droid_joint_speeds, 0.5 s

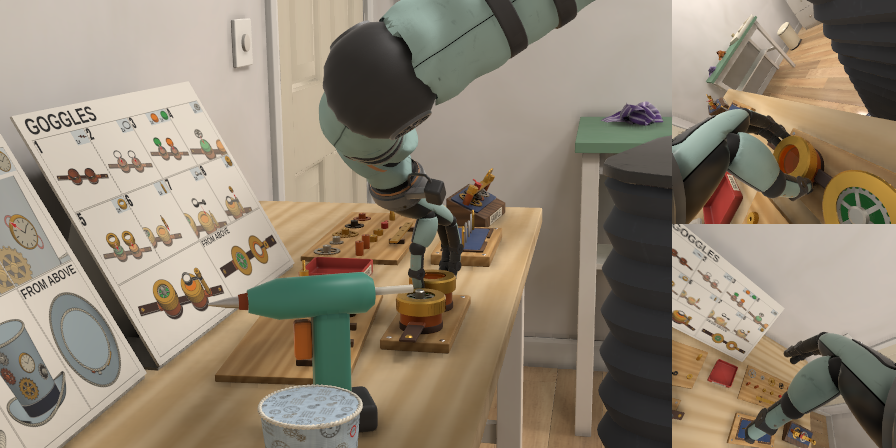R joints 123 43 -92 116 -124 89 -105, 405 2 406, 0 0 -100, 100 0 0, 81, tips 13 -10 103, 18 89 104, 3 90 105. L joints 42 47 -67 100 96 -55 -30, 361 100 50, 1 1 -100, 3 100 1, 49, tips 13 -8 105, 20 -70 105, 6 -70 105. Torso joints 362. Camera -214 1082 374, 57 -79 -22, -81 -58 -3

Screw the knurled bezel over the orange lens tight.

[0.00, 0.00, 0.00, 0.00, 0.00, 0.00, 0.00, 0.00, 0.000, 0.000, 0.000, 0.000, 0.000, 0.000, 0.000, 0.000, 0.000, 0.44, -0.49, -0.21, -0.74, 1.07, -1.43, -1.49, 0.58, 0.000, -0.005, 0.000, -0.001, 0.006, 0.000, 0.000, 0.006, 0.000, 0.000]
